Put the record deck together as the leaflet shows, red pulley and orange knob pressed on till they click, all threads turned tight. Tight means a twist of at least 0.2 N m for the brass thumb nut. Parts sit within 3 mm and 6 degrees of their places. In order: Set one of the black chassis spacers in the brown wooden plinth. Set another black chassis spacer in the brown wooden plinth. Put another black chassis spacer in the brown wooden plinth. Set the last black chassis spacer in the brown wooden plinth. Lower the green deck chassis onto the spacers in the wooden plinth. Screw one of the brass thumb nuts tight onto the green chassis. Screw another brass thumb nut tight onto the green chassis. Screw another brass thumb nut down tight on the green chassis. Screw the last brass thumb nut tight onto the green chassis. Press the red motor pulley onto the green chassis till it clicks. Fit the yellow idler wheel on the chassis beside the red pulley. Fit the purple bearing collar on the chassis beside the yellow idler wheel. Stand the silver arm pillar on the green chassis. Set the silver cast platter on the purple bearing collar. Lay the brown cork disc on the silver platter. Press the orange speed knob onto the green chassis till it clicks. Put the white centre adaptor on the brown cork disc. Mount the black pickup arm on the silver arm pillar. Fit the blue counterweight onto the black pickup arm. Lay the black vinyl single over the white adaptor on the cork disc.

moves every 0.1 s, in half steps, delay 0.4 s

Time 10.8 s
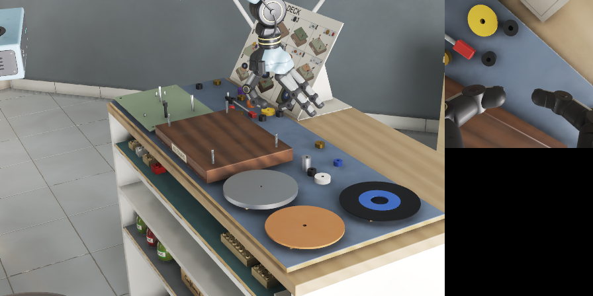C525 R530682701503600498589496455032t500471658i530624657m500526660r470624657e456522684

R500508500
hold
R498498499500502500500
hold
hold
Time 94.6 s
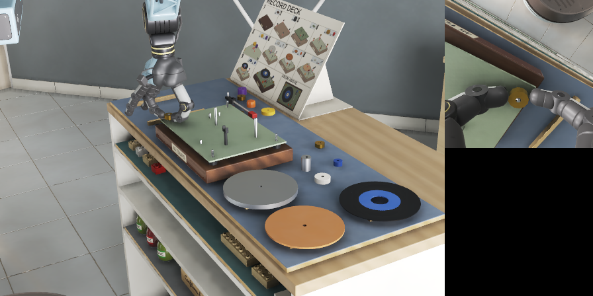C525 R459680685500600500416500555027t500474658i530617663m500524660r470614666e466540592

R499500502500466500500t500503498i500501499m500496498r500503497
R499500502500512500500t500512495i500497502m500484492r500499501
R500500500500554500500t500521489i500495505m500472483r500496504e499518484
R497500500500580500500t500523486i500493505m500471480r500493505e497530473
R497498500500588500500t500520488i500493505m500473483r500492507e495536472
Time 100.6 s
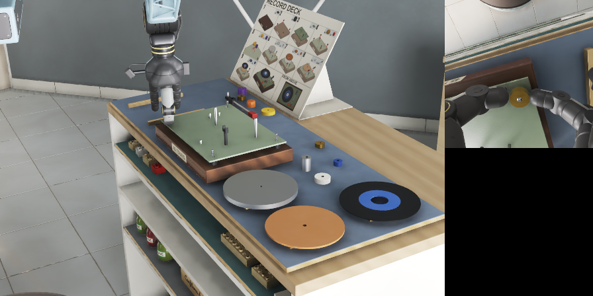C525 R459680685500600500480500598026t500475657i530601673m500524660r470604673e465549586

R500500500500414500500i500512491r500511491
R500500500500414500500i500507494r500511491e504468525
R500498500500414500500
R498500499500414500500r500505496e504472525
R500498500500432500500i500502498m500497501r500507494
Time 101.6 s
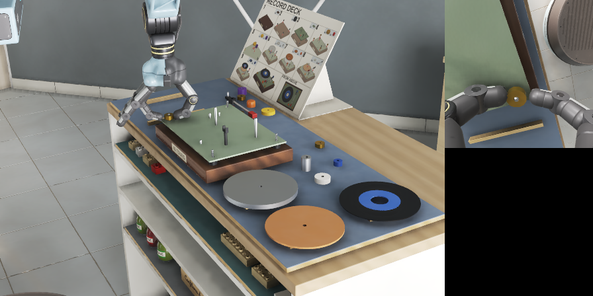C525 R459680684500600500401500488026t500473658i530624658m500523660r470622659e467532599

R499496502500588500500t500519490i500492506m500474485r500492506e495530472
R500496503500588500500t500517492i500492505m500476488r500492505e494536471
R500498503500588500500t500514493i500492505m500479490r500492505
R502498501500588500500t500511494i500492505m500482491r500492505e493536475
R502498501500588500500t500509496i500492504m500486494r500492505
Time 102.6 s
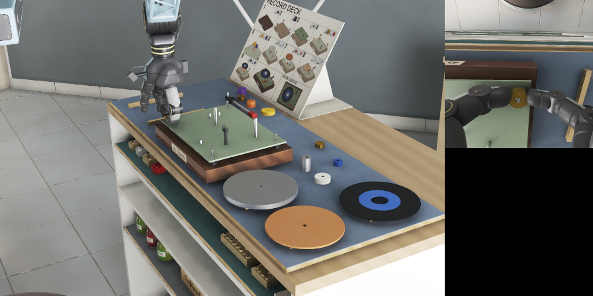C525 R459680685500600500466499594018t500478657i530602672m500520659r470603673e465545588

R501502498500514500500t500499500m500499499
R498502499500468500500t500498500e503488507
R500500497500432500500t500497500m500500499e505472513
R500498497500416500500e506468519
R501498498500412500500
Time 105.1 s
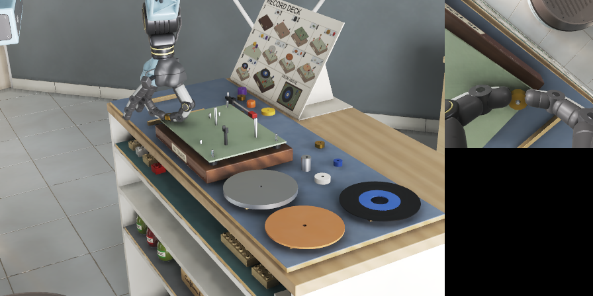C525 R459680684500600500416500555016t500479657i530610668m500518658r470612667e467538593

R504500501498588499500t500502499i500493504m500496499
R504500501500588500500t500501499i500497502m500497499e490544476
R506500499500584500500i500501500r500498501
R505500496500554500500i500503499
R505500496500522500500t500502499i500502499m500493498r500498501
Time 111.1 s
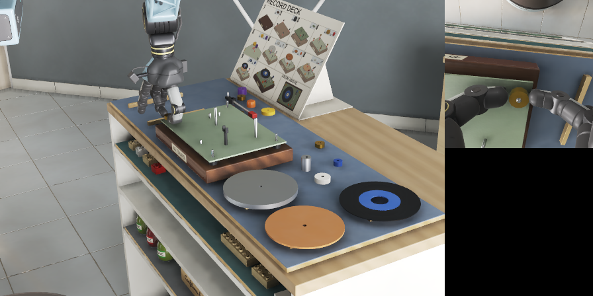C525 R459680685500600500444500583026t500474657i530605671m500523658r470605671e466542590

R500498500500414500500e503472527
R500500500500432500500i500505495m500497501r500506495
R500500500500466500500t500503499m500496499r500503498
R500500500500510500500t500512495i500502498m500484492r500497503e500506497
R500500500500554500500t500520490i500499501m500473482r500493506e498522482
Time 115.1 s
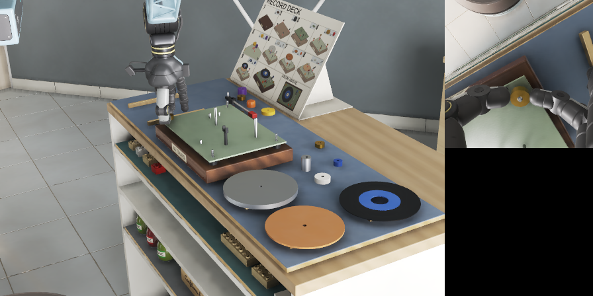C525 R459680685500600500504500600024t500477657i530600675m500524660r470596676e465549586

R500500500500414500500i500515489r500514491e505468521
R500500500500414500500t500499501i500510493m500501501r500514490
R500498500500412500500r500509493e503470527
R500498500500412500500i500505496r500506496
R500500500500414500500i500506495e503472524
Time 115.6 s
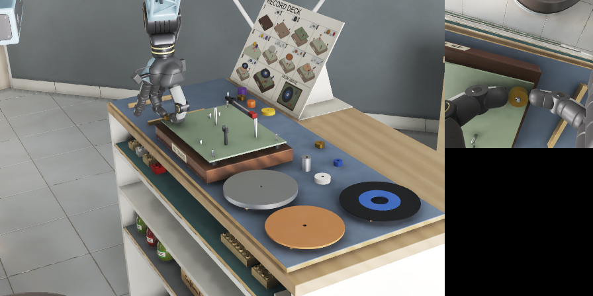C525 R459680685500600500432500573025t500475657i530605672m500523659r470605670e466540592

R500500500500434500500t500501500i500511491m500497500r500505496
R500500500500466500500t500503499i500510491m500495498r500503498
R499500502500510500500t500512495i500505496m500483492r500497502
R497500500500552500500t500520489i500498501m500472482r500493506e499522477
R497500500500580500500t500523487i500494504m500471480r500491507
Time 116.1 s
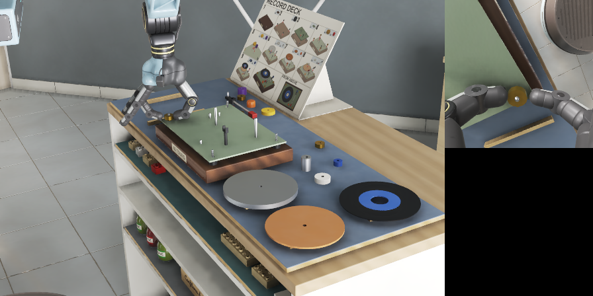C525 R459680685500600500400500502027t500474658i530614666m500524660r470621660e467532599

R499498502500588500500t500519490i500492506m500475485r500494505e496532470
R499498502500588500500t500518491i500492506m500475486r500496503
R500498500500588500500t500516492i500492505m500478488r500498501e494534471
R500500500500588500500t500514493i500492505m500480489r500498502
R500500500500588497500t500511494i500492505m500483491r500498501e495534472
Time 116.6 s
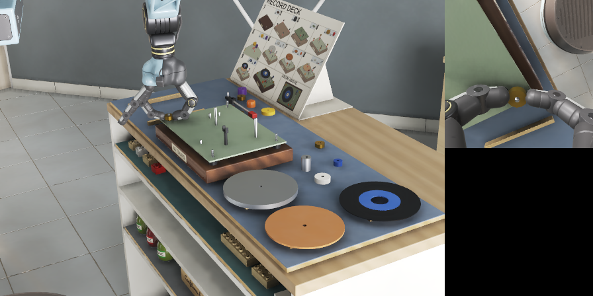C525 R459680684500600500402500519019t500476657i530617663m500519658r470614666e467534598

R502500501498588499500t500508496i500492505m500486493r500497502
R503500500500588500500t500506497i500494503m500489494r500499501e493536475
R503500500500586500500t500503498i500499500m500494497r500503498e491540474
R503500500500586500500t500500499i500505497m500499500
R503500500500580500500t500499500i500505497m500499500e492534477
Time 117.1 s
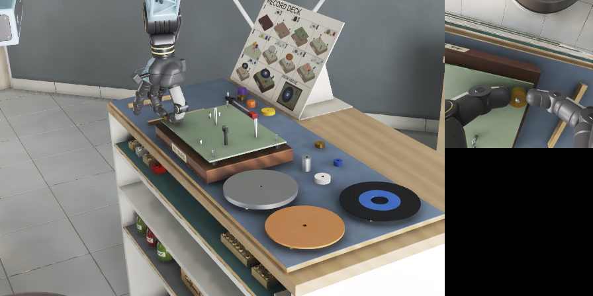C525 R459680685500600500445500584018t500478657i530605672m500519659r470609670e466542591

R502500497498552499500t500499500m500499500
R502502497500514500500t500499500m500499499
R501502498500468500500t500498500m500499499e503488507
R500500497500432500500t500497500m500500499e504476515
R500500497500414500500m500500499
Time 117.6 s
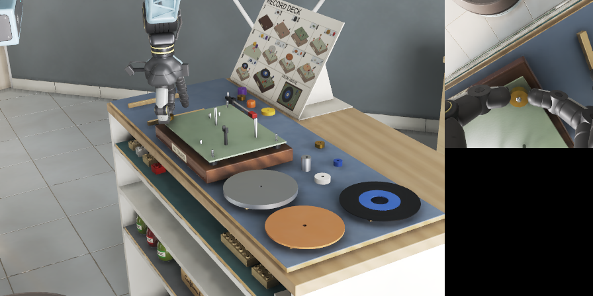C525 R459680685500600500519500598021t500477657i530603672m500522660r470608670e464551585

R498500499500412500500e507464525
R500498500500412500500
R500500500500414500500i500502499r500501499e507466525
R500500500500414500500i500508495r500506496e505470523
R500500500500414500500m500500501
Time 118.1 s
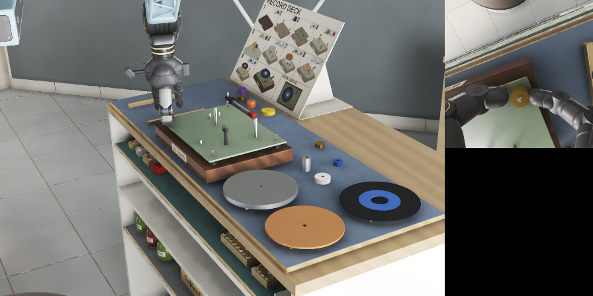C525 R459680685500600500488500599025t500475657i530604672m500523660r470608670e465548587

R500500500500414500500t500500501i500510494m500501501r500508494e505468528
R500498500500414500500e504470522
R500500500500414500500e504472522
R500498500500414500500e503470527
R500500500500432500500i500508493m500497500r500507494
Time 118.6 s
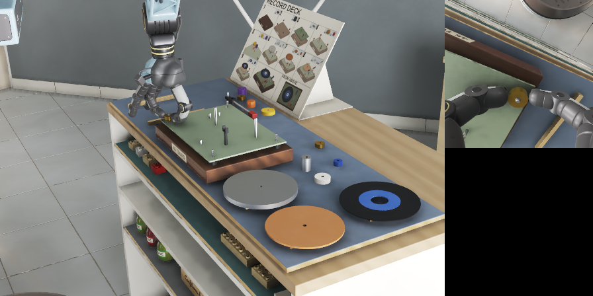C525 R459680684500600500421500561026t500474657i530610668m500523659r470613667e467538594

R499498502500466500500t500503499i500507494m500496499r500506495
R500498500500510500500t500512495i500503498m500483492r500501499e500506497
R498500499500552500500t500520489i500495504m500472482r500496503e498522482
R498500499500578500500t500523487i500491507m500471480r500492506
R498500499500588500500t500518490i500490507m500475485r500492506e496534475
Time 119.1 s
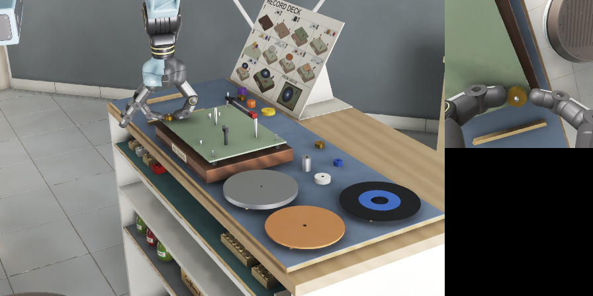C525 R459680685500600500400500492027t500473658i530618663m500523660r470619662e467531600

R498500499500590500500t500515492i500494504m500479488r500492506
R498500499500590500500t500513493i500498501m500482489r500492505e495536469
R498500499498590499500t500511494m500484491r500492505
R498500499498588499500t500509495m500486492r500492505e495534472
R498500499498588499500t500508496i500505497m500487494r500492505
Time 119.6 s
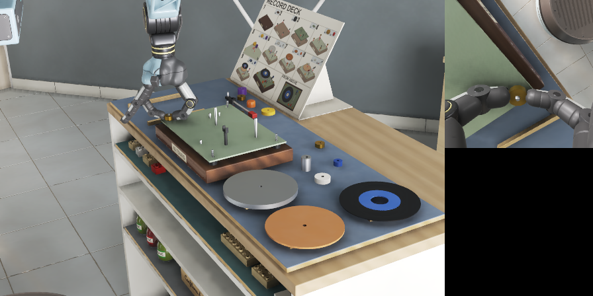C525 R460680685500600500406500534019t500477657i530610669m500519658r470615664e467535596

R498500496500588500500t500507496m500489494r500492504e491542471
R500502497500588500500t500504498i500502499m500494497r500498501
R500500497500590500500t500500499i500497502m500499500r500505497e491538471
R500500497498584499500t500499500m500499500e492540477
R501502498498554499500m500499500
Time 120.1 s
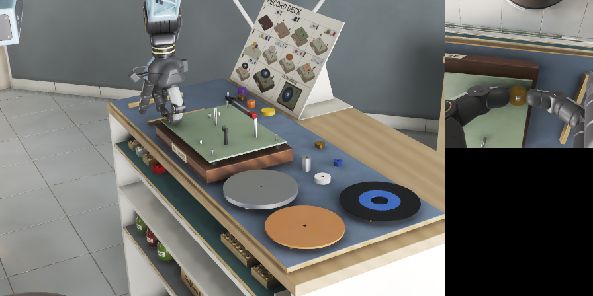C525 R459680685500600500458500591020t500477657i530603673m500520659r470603673e466543590

R502504497500516500500t500498500m500499499
R501502498500468500500t500497500i500501499m500499499r500502499
R500502497500432500500i500504497m500500499r500504498e507468515
R500500497500414500500
R501500498500412500500t500499501e507466522
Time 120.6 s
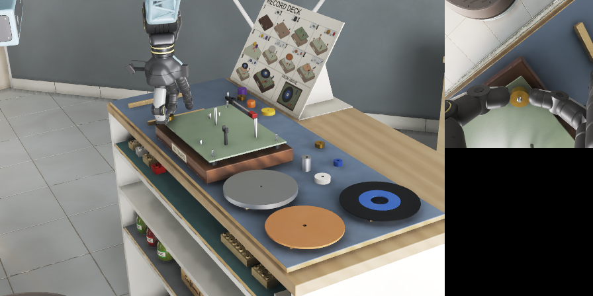C525 R459680685500600500524500597022t500477657i530603673m500522660r470604672e464553584

R500498500500412500500
R500498500500412500500e505466523
R500498500500410500500
R500500500500412500500t500501500i500509494m500501501r500506495e505468523
R500500500500434500500t500505500i500524482m500498501r500516488
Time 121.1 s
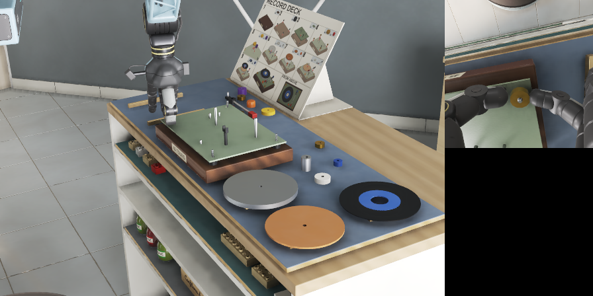C525 R459680685500600500472500596026t500474657i530601674m500523659r470609669e466545589

R500500500t500505500i500523483m500496501
R500500500500494500500t500500501
Rt500499500m500495500
Rt500505497i500502498m500492496r500501499
Rt500516491i500497502m500477486r500498502
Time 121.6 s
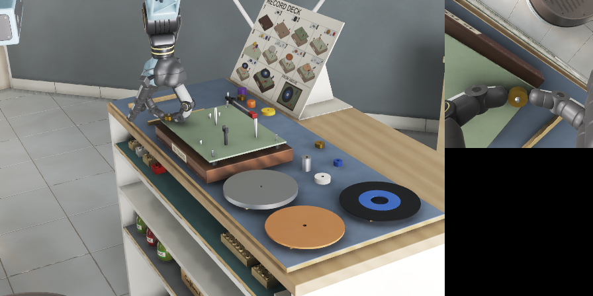C525 R459680685500600500414500550025t500475658i530608670m500523659r470616664e467537595

Rt500524485i500493506m500466475r500494505
Rt500525484i500492506m500465473r500491507
Rt500526484i500492506m500464473r500491507
R500498500500512500500t500525485i500492506r500494504
R499498502500532500500i500492505m500464474e498514489
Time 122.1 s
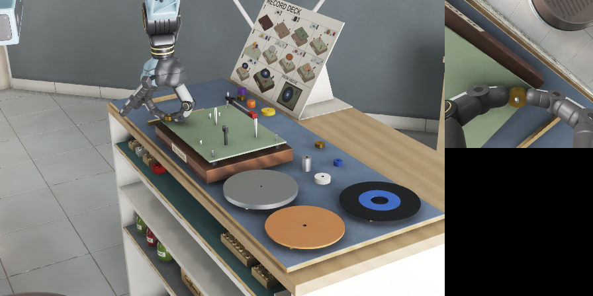C525 R459680685500600500412500548020t500476658i530624658m500519659r470623659e467537595

R499498502500546500500t500523486i500492505m500465476r500499500
R500498500500550500500i500492505m500466477r500502499
R500498500500552500500t500522487i500492505m500467478e496518485
R500498500500552500500i500492504
R500498500500550500500t500521488m500468479e496524482
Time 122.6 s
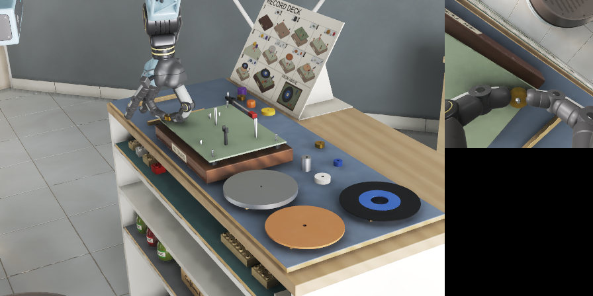C525 R459681685500600500418500557017t500478657i530611668m500518659r470606671e467538594

R500498500500550500500t500520488i500496502r500501499
R500498500500550500500i500496501m500469480
R500498500500550500500t500519489i500497501e496518488
R501498498498550499500m500470480
R501498498498552499500m500470481e496522482
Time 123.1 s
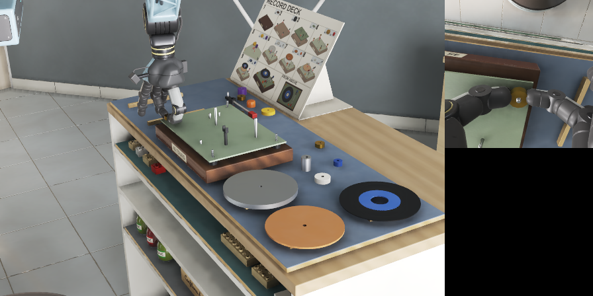C525 R459680685500600500451500587017t500479657i530598675m500519659r470607671e466543590

R501500498500552500500
R500498497500550500500
R501498498500542500500e495516487
R501500498500530500500t500518490m500470481
R503500495500522500500m500471481
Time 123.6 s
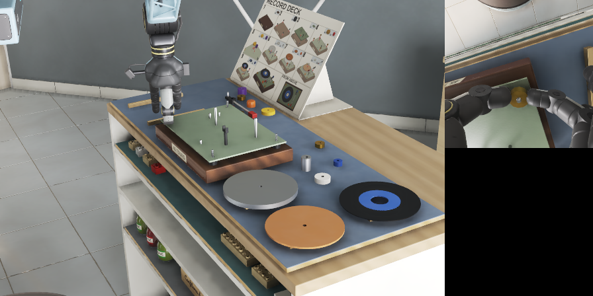C525 R459680685500600500495500600017t500479657i530595676m500519659r470603673e465548587

R506500495498518499500t500516491
R508500496500516500500m500472482
R508500496500516500500t500514492e495512489
R509500494500512500500m500473483e495508489
Rt500513493m500474484
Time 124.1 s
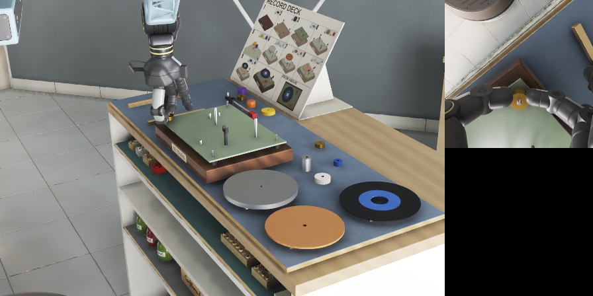C525 R458680685500600500528500596015t500481656i530595676m500519660r470603673e464553584

hold
Rm500475484
R501500498t500512494m500475485
hold
hold
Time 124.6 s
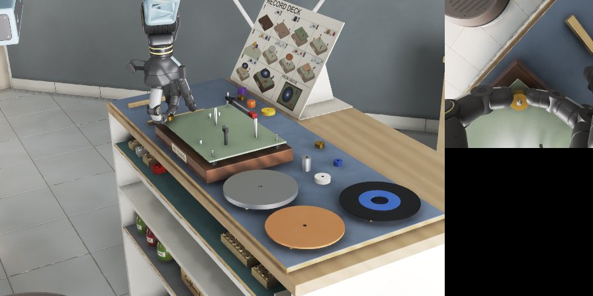C525 R458680685500600500538500592014t500481656i530595676m500518660r470603673e464554584

hold
hold
R500500500
hold
hold
hold
